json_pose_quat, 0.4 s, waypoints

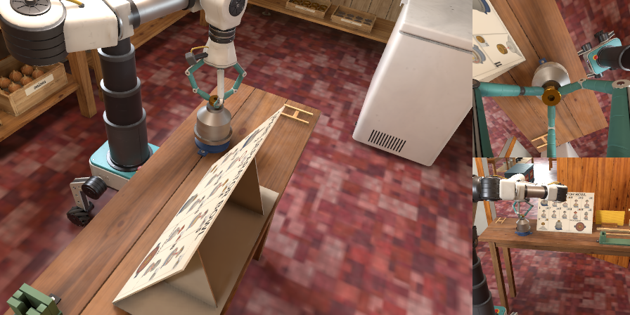R 462 -211 117, 0 0 -100, -49 87 0, 30, tips 0 -21 165, 18 10 166, -19 11 166. Base. Camera 750 -942 715, -20 69 -70, 92 38 11
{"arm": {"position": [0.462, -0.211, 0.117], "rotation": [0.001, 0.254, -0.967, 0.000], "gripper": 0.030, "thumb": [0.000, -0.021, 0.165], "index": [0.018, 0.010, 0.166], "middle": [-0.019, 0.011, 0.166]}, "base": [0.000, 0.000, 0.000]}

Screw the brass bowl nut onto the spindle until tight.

{"arm": {"position": [0.463, -0.211, 0.117], "rotation": [0.001, -0.259, -0.966, 0.000], "gripper": 0.015, "thumb": [0.000, -0.011, 0.161], "index": [0.004, 0.004, 0.159], "middle": [-0.006, 0.003, 0.159]}}
